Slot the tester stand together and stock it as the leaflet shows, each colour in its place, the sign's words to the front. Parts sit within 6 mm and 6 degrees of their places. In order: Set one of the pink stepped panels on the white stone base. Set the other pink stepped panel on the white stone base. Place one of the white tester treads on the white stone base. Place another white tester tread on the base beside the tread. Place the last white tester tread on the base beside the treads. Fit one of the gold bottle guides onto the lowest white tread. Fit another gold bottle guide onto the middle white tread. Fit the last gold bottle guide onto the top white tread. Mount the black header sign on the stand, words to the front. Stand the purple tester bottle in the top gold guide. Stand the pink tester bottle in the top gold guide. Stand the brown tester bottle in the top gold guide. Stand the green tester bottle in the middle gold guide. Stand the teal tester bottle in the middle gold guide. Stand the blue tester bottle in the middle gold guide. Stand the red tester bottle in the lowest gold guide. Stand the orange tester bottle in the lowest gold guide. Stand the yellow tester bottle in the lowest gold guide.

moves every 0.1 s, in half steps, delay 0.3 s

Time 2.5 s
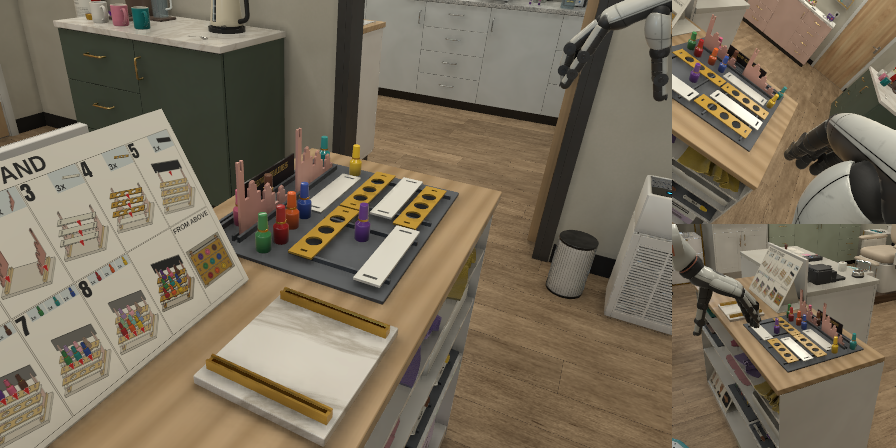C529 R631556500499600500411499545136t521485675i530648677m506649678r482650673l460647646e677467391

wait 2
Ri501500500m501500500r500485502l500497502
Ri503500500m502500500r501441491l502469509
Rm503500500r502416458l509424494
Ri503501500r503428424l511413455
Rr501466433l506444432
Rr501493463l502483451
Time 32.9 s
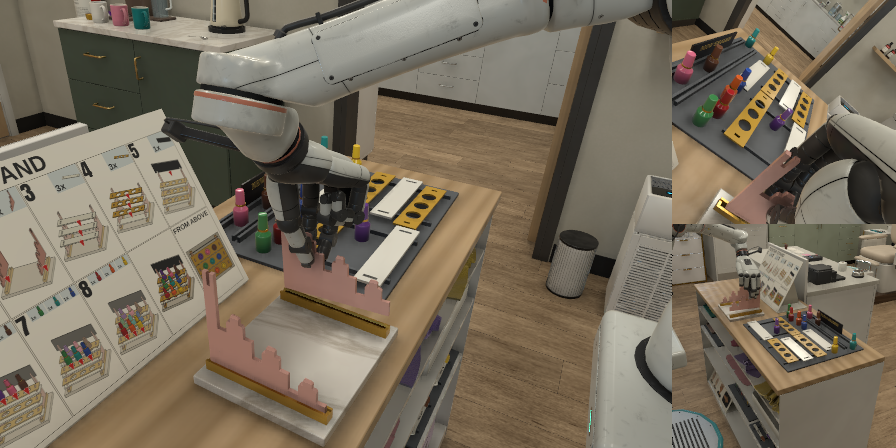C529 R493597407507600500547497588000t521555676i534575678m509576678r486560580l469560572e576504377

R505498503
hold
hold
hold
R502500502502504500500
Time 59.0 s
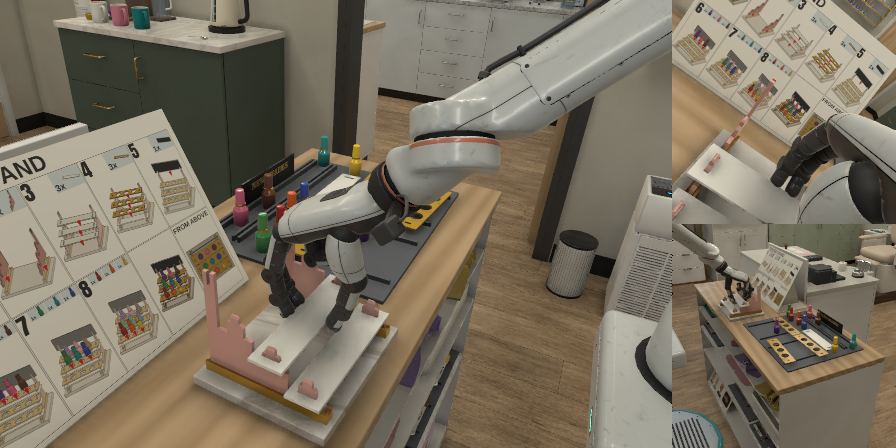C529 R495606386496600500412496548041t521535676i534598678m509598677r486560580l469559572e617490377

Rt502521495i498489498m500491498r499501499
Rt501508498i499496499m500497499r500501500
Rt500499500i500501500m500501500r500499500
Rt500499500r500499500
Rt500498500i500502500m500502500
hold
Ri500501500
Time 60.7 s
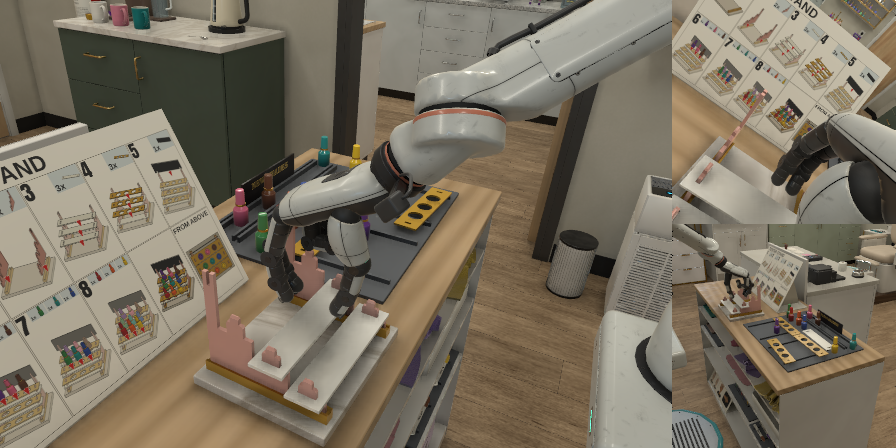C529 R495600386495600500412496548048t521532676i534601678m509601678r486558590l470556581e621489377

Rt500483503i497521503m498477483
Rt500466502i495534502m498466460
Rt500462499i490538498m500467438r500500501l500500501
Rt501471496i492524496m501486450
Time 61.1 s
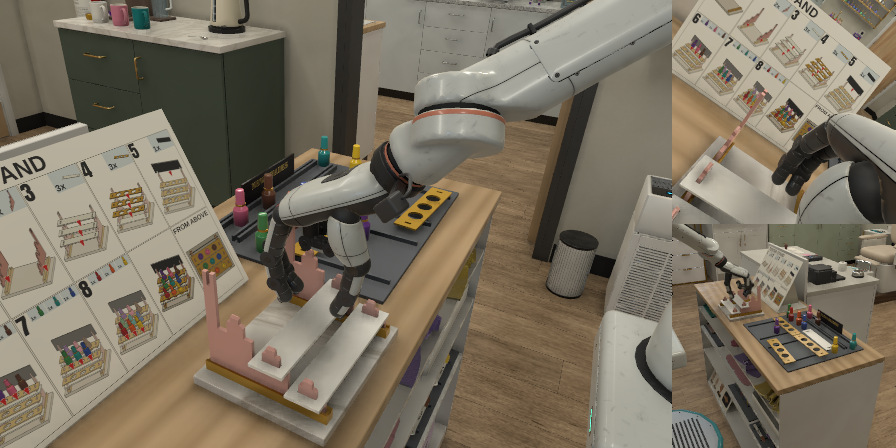C529 R495600386496600500412496548050t521530677i533604679m509598676r486557593l470556584e621489377

Rt500484496i493514496m501496476
Rt500493498m501499491
Rm501499495
hold
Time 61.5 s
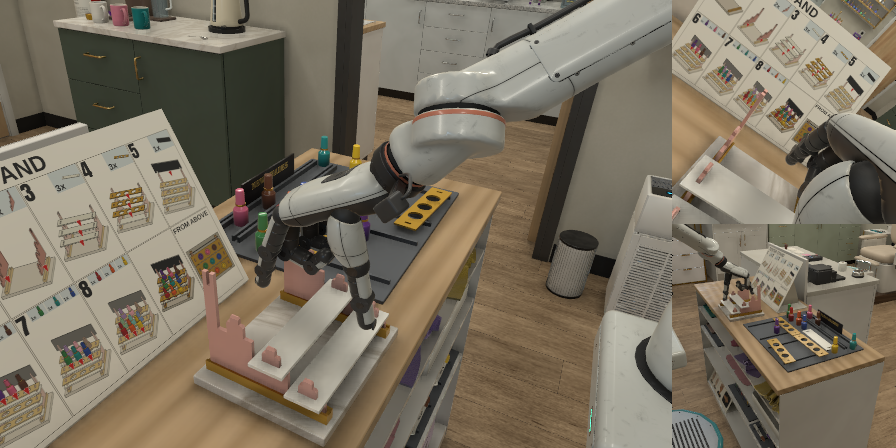C529 R495600386496600500412496548094t522489677i524645677m508563612r486557594l469556584e621489377

hold
R501468506t500502501i500497501m500500499
R497440516t500507501i500492501
R491436545498500498500t500511501i500488501
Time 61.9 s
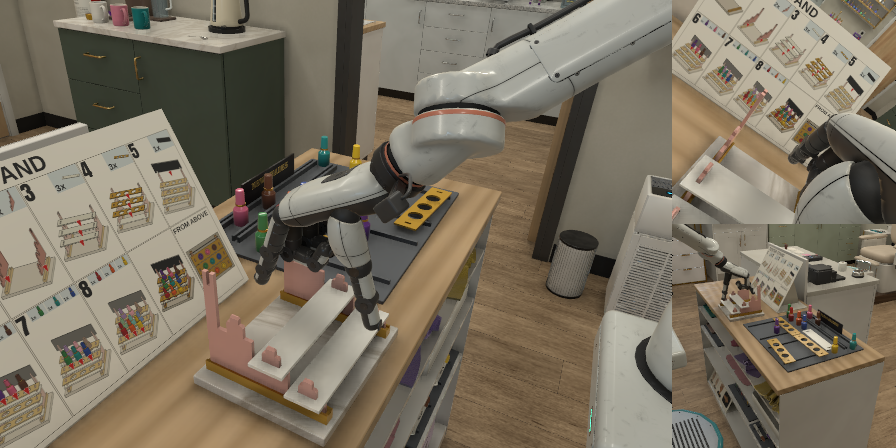C529 R495600386496600500412496548099t521484675i521647677m509562606r486557594l469556584e621489377

R486460575t500514501i500490500
R480480594497498495500i500494499
R479496600497498495500i500493499
R480502604499500496500i500489500
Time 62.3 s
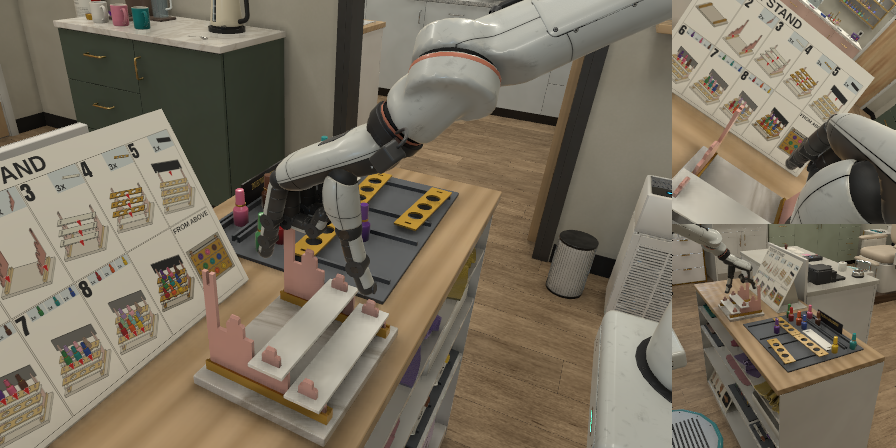C529 R494589393496600500412497548086t521491676i521635680m509562606r486557594l469556585e624489377

R482504603499500496500t500501498i500489500
R486502605499500496500t500507499i500490500
R492502607499500496500t500511500i500496500
R500502606501500496500t500511500i500496500
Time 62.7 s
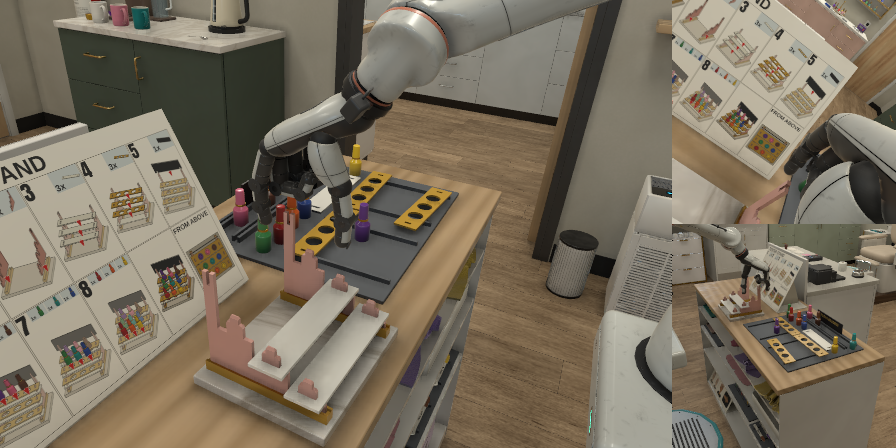C529 R489588415501600497412502547071t521501677i521624678m509562606r486557594l469556585e616490380

R509504604501500496500t500501500
R517502604500500498500t500507500i500489499m500500497r500500497l501500498
R525502603500500498500t500503500i500499500m499500500r499500500l501500500
R534502599501500496500t500504500m500500501
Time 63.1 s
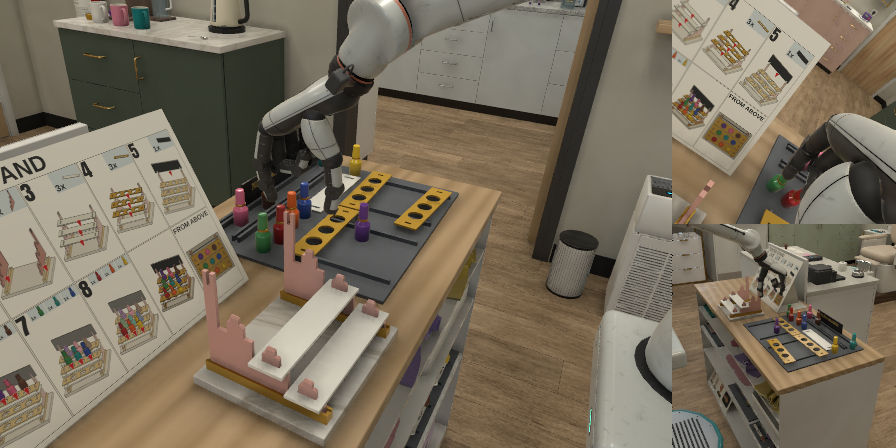C529 R487589438505600495412507547056t521512677i521617678m509562606r486557594l469556585e605492387

R541502597501500496500t500502500r500500501
R548500594500500498500i500502500
R553500589500500498500
R555502589501500496500
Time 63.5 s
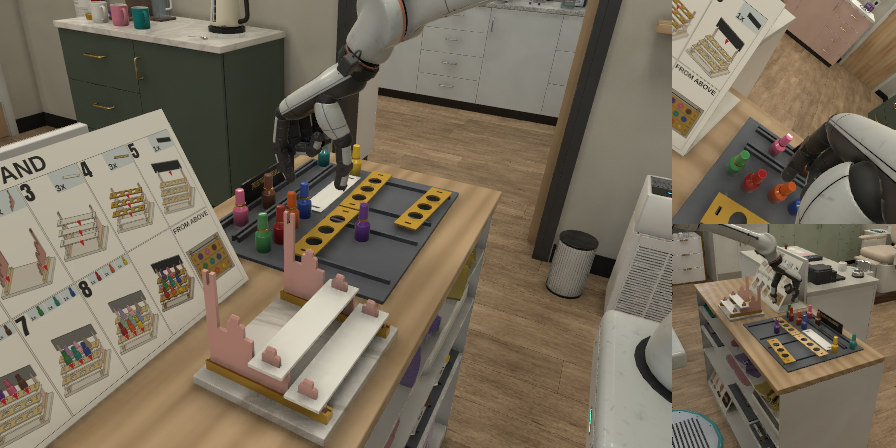C529 R493590460508600494412510546052t522515677i521615678m509562605r485557594l470556584e601495395

R555502589499500496500
R557502590
R555502589501500496500
R553502587501500496500
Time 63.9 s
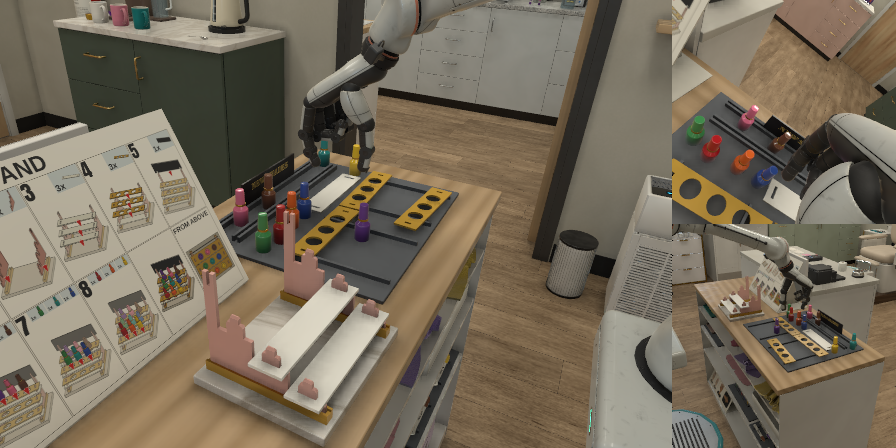C529 R504591481510599494412512546051t522516677i521616678m509562606r486557594l470556584e600497403

R555508587499500496500
R548526572
R537544557500500498500
R524556534
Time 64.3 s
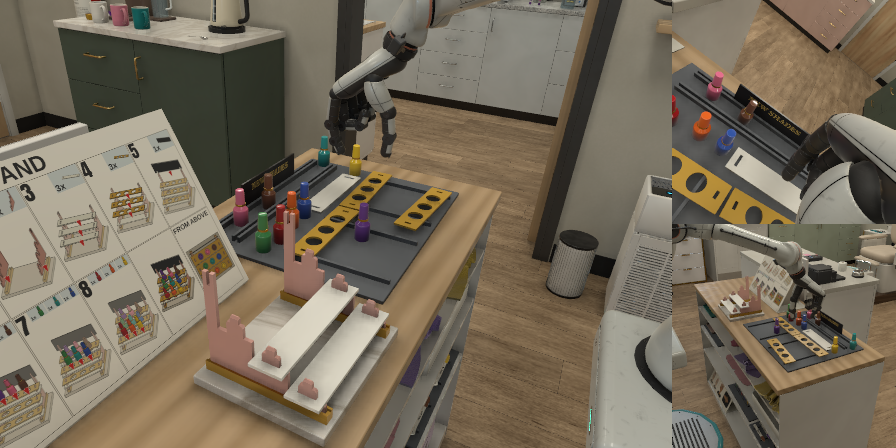C529 R516592501513599493412515545051t522516677i521616678m509562606r486557594l470556584e599501413

R510552512
R502540500
R501522496
R501516496
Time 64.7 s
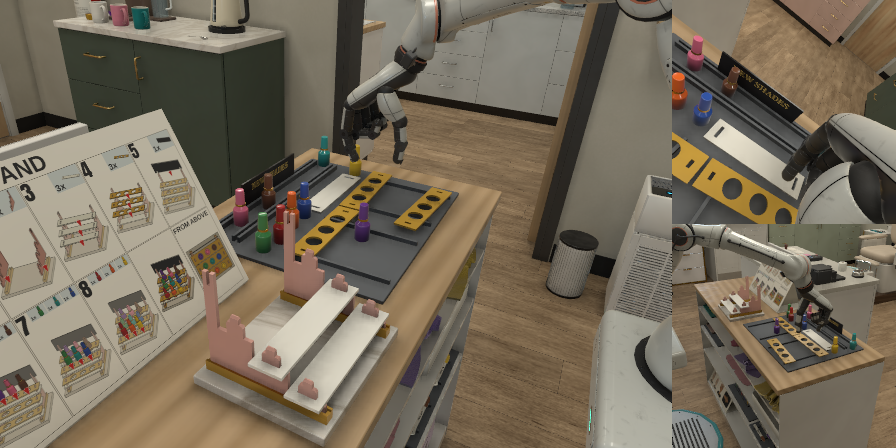C529 R523602512514599492412516545051t522516677i521616678m509562606r486557594l470556584e598506422

R500516498
R500516498
R500516498
hold
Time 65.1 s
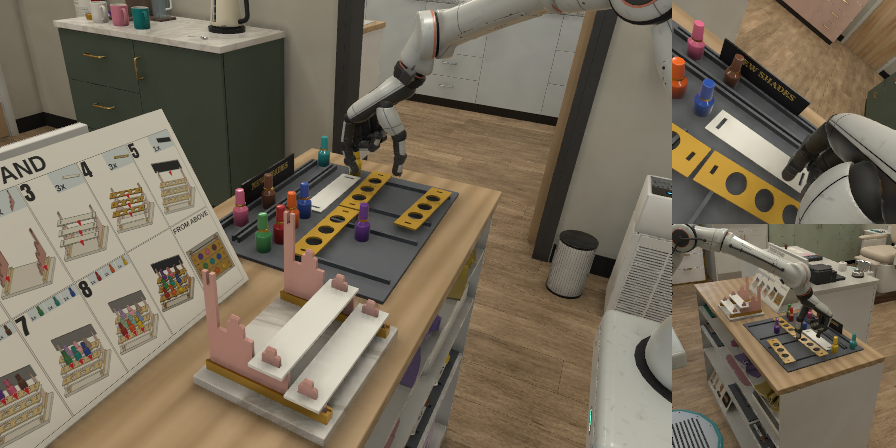C529 R523608512514599492412516545051t522516677i521616678m509562606r486557594l470556584e597507423

hold
hold
hold
hold
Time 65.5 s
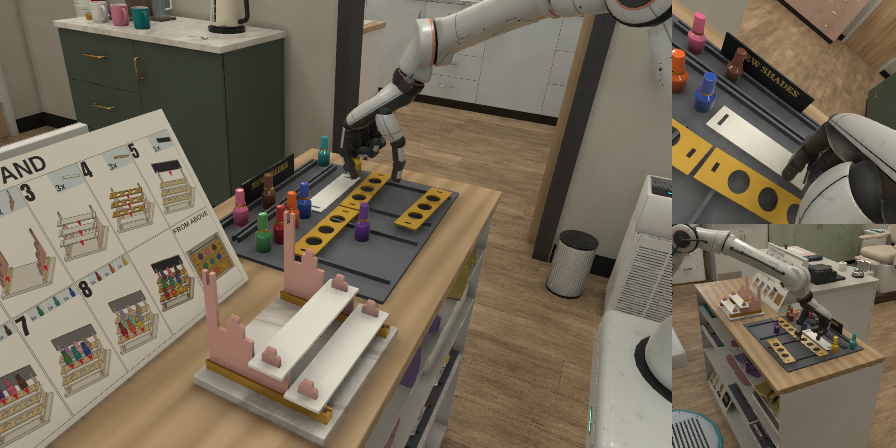C529 R523610512514599492412516545051t522516677i521616678m509562606r486557594l470556584e597508424

hold
R501498496
R501498494
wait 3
R500508498500498500500
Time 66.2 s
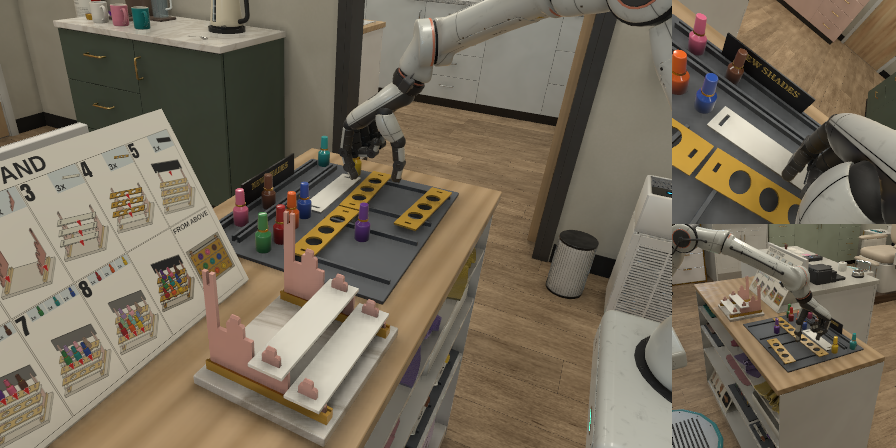C529 R523610511514599492412516545051t522516677i521616678m509562606r486557594l470556584e597508424

R501520496
R501526496
R502520498
R507506495500500500500
R514496493
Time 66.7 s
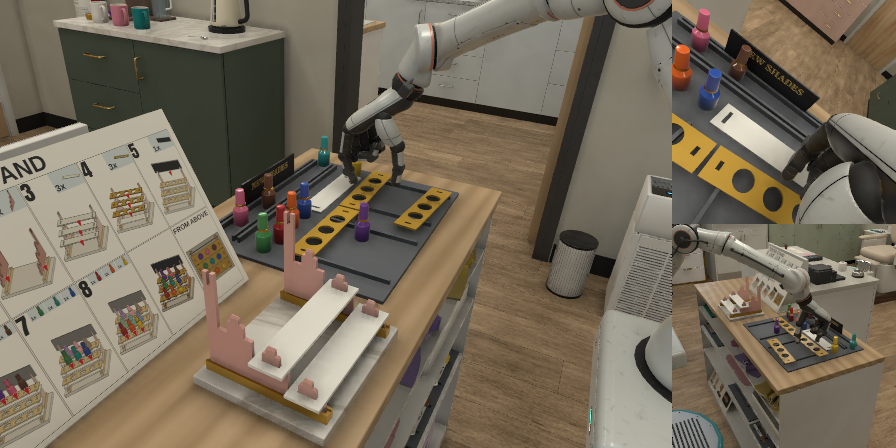C529 R523614511514599492412516544051t522516677i521616678m509562606r486557594l470556584e597508424

R523492488
R530496484
R535498481
R534498483
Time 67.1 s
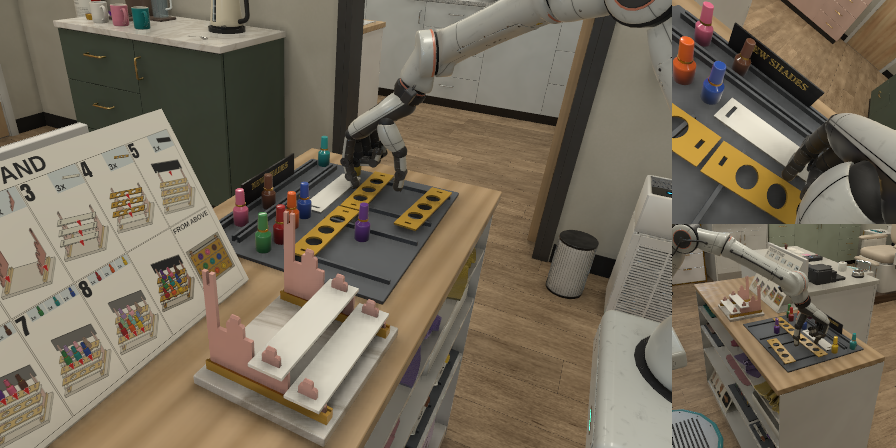C529 R525615510514599492412516544051t522516677i521616678m509562606r486557594l470556584e597508424

R534498483
R530498484
R519498490
R507494495
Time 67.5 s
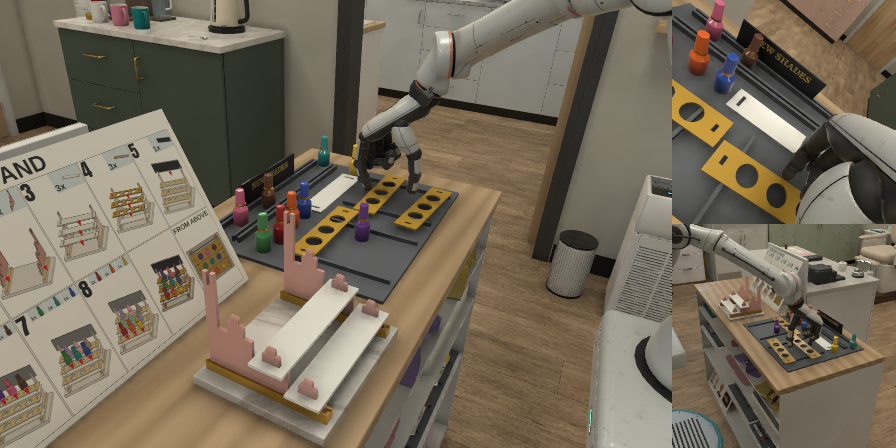C529 R532615507514599493412516544051t522516677i521616678m509562606r486557594l470556584e601504421

R500478498
R492462500
R466464505
R441480510
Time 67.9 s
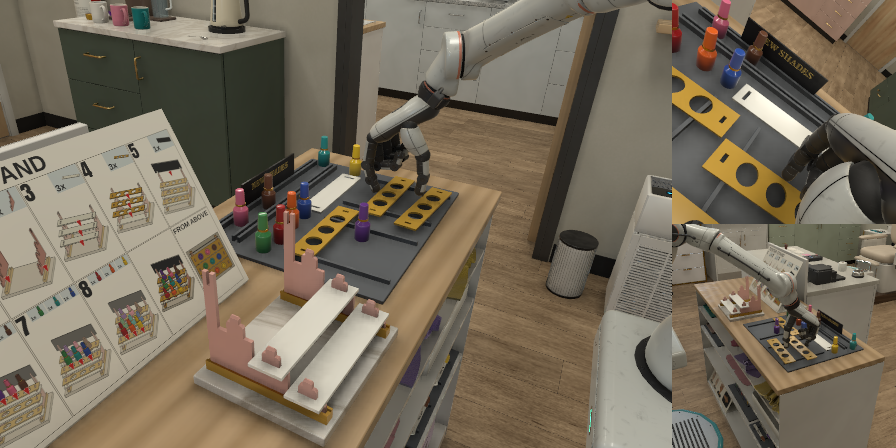C529 R535614505514599492412516544051t522516677i521616678m509562606r486557594l470556584e603503419

R424494511
R417498513
R418500511
R422502512
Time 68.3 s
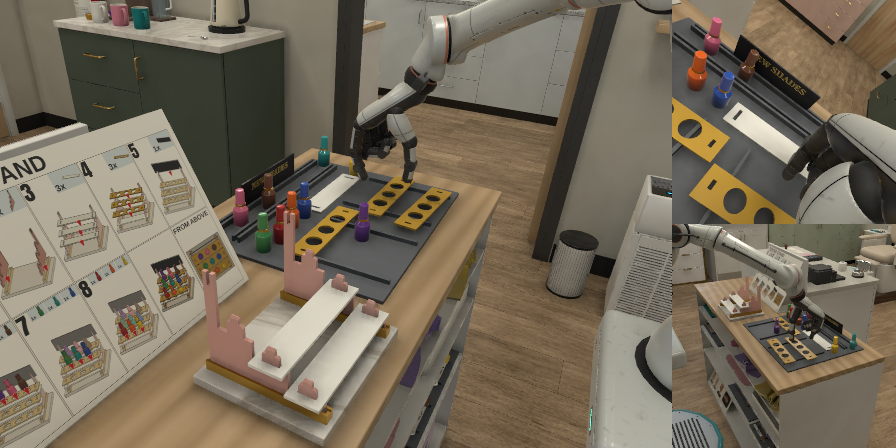C529 R526608507515599492412517544051t522516677i521616678m509562606r486557594l470556584e600504419

R437508509
R458512507
R479508502
hold
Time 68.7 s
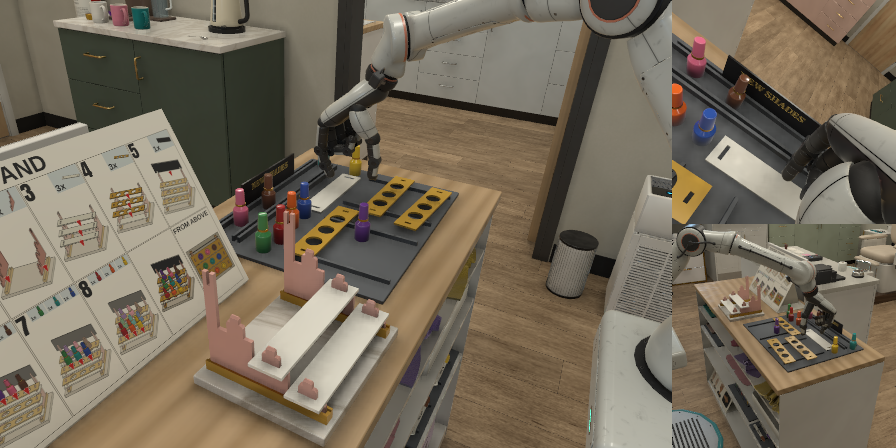C529 R508609510515598492412518544051t522516677i521616678m509562606r486557594l470556584e591512425

hold
hold
hold
R502510500
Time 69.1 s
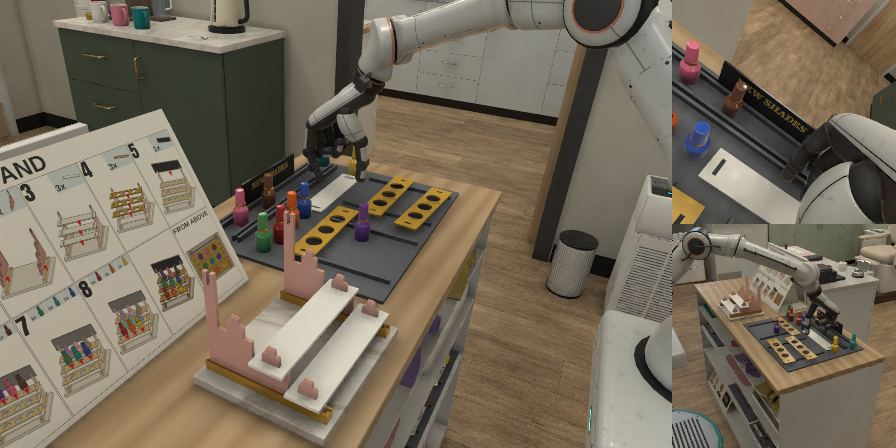C529 R504611510515599492412517544051t522516677i521616678m509562606r486557594l470556584e587515427

R502520500
R502526498
R505520497
R507510495
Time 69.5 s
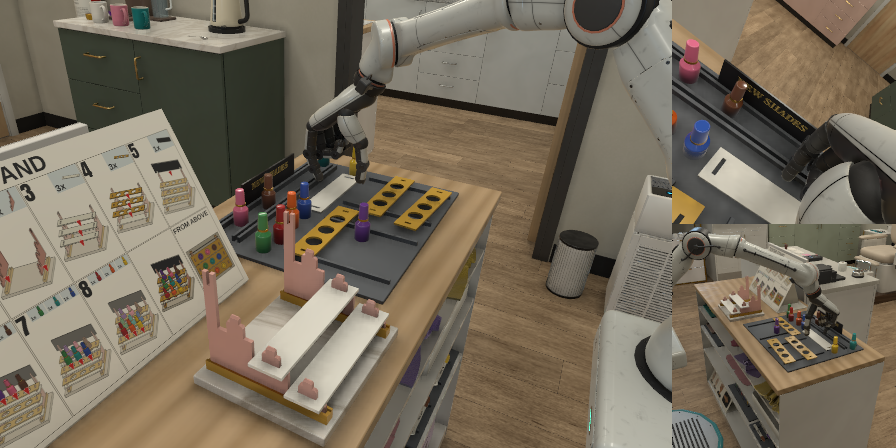C529 R504612511514599492412516544051t522516677i521616678m509562606r486557594l470556584e587515427

R511500494
R521500488
R528500485
R519498490
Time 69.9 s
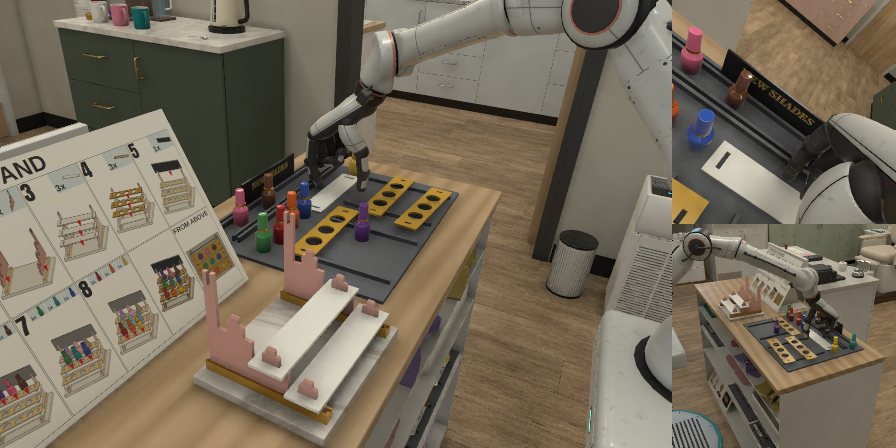C529 R505616510514599492412516544051t522516677i521616678m509562606r486557594l470556584e587516428

R507496495
R500484498
R496470497502500502500t500503500i500497500
R489472496506500511500t500506496i500492491
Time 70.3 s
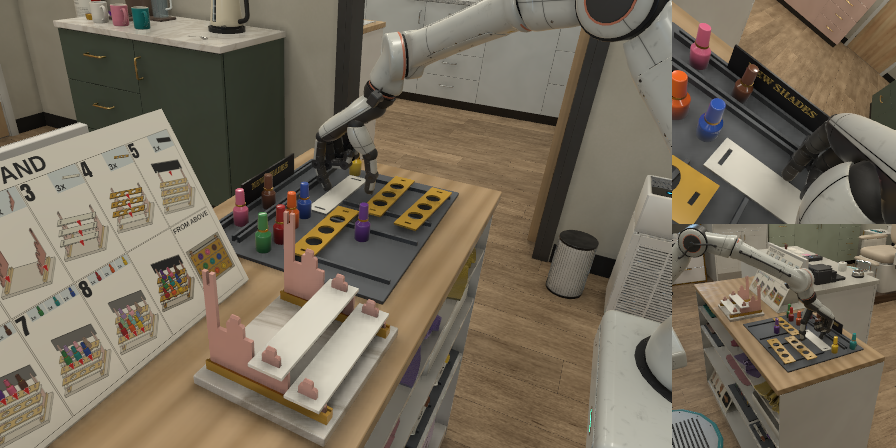C529 R509616508514599492412516544051t522516677i521616678m509562606r486557594l470556584e590513426

R483486492508500518500t501510488i501488483
R485504493510500521500t501511481i502489480
R487512495508500518500t501506485i501497491
R494518499t500503491i501498494
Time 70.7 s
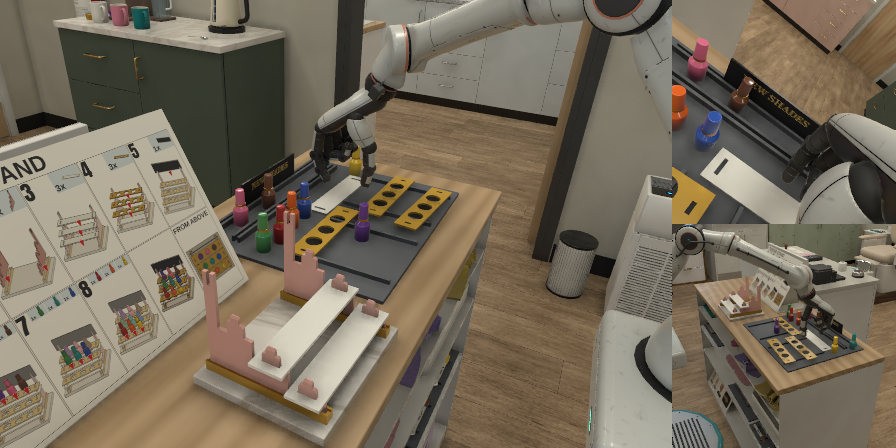C529 R507612508509599495411510545043t522521675i522609673m509562606r486557594l470556584e591511424

R498518500501500504500t500503496i500498498
R500520498t500502497i500499497
R502516498t502501498
R502508498t501500499
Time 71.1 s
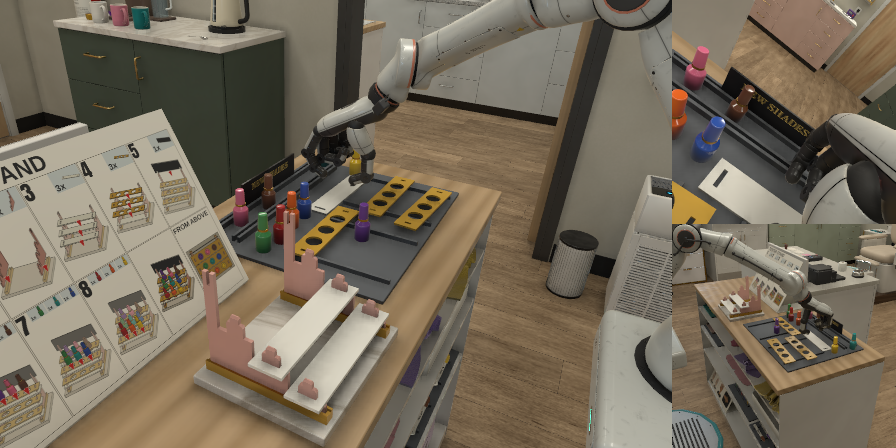C529 R504615508499600500411500545030t523530658i523602658m509562606r486557594l470556584e592509422

Rt500500499
hold
R500498498
R500500498
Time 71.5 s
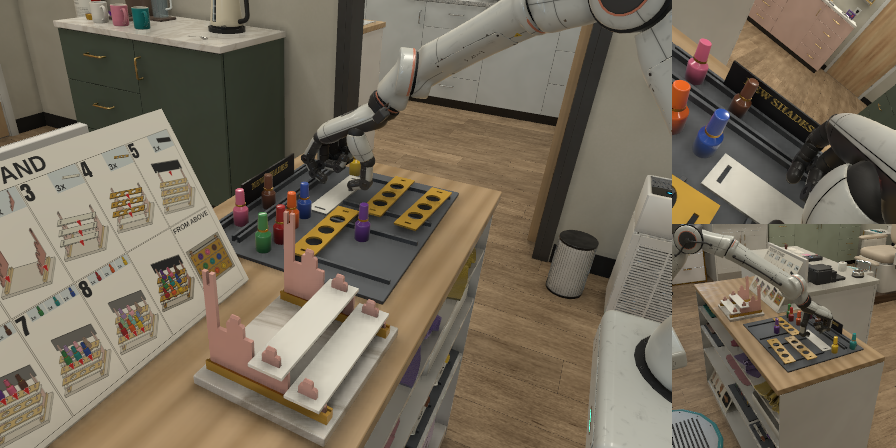C529 R504618508499600500411499545028t524532655i523601656m509562606r486557594l470556584e592510423

R500510498500502500500
R500522500500504500500
R500526500
R500522498500502500500
R500514498
R500504498502502500500
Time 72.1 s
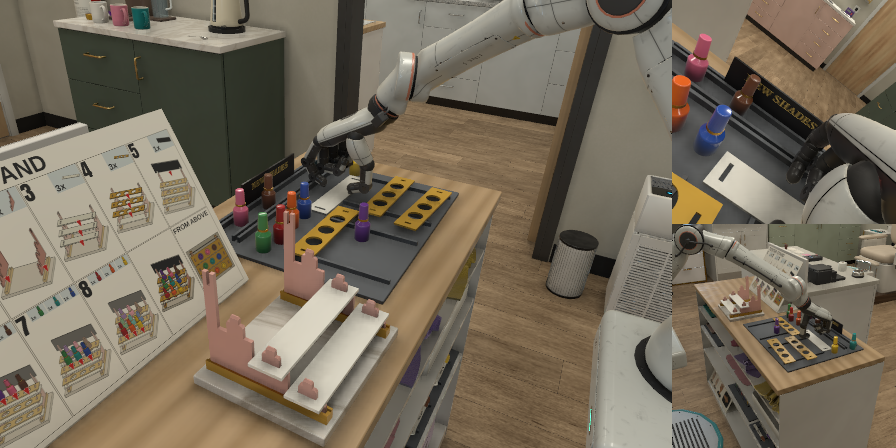C529 R503621508499600500411499546028t523532654i523601656m509562606r486557594l470556584e591511424

hold
Rt500505500i500498500
Rt501507500i501492500
Ri501490500
